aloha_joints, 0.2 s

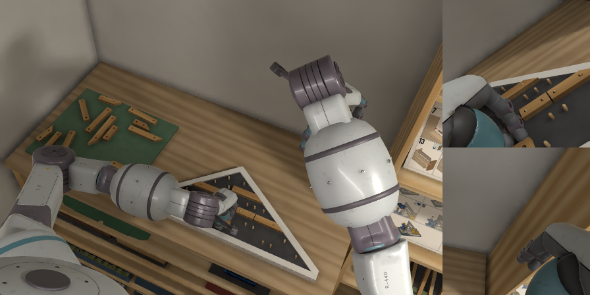R joints 109 16 -60 88 60 -107 60, 716 60 569, 0 0 -100, 100 0 0, 119, tips 21 -14 152, 30 130 154, 6 130 155. L joints 52 54 -59 124 24 -94 84, 589 247 58, 1 3 -100, -90 -44 -2, 19, tips 21 -38 153, 34 -77 155, 9 -77 155. Torso joints 554. Base. Camera 54 -342 1391, 41 48 -78, 78 -62 3
[0.909, 0.943, -1.034, 2.169, 0.423, -1.638, 1.458, 0.16, 0.021, -0.038, 0.153, 0.034, -0.077, 0.155, 0.009, -0.077, 0.155, 1.896, 0.281, -1.052, 1.534, 1.054, -1.876, 1.045, 1.00, 0.021, -0.014, 0.152, 0.030, 0.130, 0.154, 0.006, 0.130, 0.155, 0.554, 0.000, 0.000, 0.000]

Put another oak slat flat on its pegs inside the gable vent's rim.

[0.901, 0.941, -1.037, 2.162, 0.413, -1.628, 1.459, 0.03, 0.022, -0.043, 0.152, 0.034, -0.075, 0.154, 0.009, -0.075, 0.155, 1.895, 0.281, -1.052, 1.533, 1.054, -1.875, 1.045, 1.00, 0.021, -0.014, 0.152, 0.030, 0.130, 0.154, 0.006, 0.130, 0.155, 0.554, 0.000, 0.000, 0.000]
